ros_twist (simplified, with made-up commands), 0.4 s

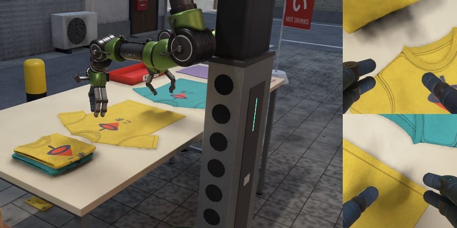R 329 -211 99, -10 -25 -96, -77 -60 23, 53, tips 0 -34 145, 12 35 146, -12 35 146. L 324 203 123, -5 12 -99, 88 -47 -10, 54, tips 0 35 145, 12 -36 146, -12 -36 146. Base. Camera -601 1137 603, 51 -78 -35, -83 -56 4

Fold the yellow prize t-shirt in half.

right_twist: {linear: {x: -0.043, y: 0.011, z: -0.002}, angular: {x: 0.25, y: -0.15, z: -0.51}}
right_gripper: {position: 0.053}
right_thumb: {thumb_x: 0.000, thumb_y: 0.004, thumb_z: -0.001}
right_index: {index_x: 0.000, index_y: -0.008, index_z: -0.001}
right_middle: {middle_x: 0.000, middle_y: -0.009, middle_z: -0.001}
left_twist: {linear: {x: -0.030, y: -0.028, z: -0.026}, angular: {x: -0.17, y: -0.08, z: 0.27}}
left_gripper: {position: 0.051}
left_thumb: {thumb_x: 0.000, thumb_y: -0.016, thumb_z: -0.001}
left_index: {index_x: 0.000, index_y: 0.008, index_z: -0.001}
left_middle: {middle_x: 0.000, middle_y: 0.008, middle_z: -0.001}
cmd_vel: {linear: {x: 0.000, y: 0.000}, angular: {z: 0.000}}
